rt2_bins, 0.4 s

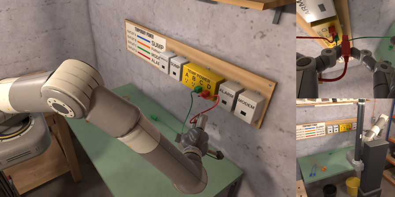R 660 -282 326, 75 66 -8, -25 16 -95, 11, tips 0 -18 174, 30 95 176, 0 17 177, -30 95 176. Camera 150 -733 887, 44 70 -57, 84 -54 -1

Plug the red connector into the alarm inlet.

0 168 123 147 120 84 134 255 128 128 128 128 128 128 128 128 128 128 128 128
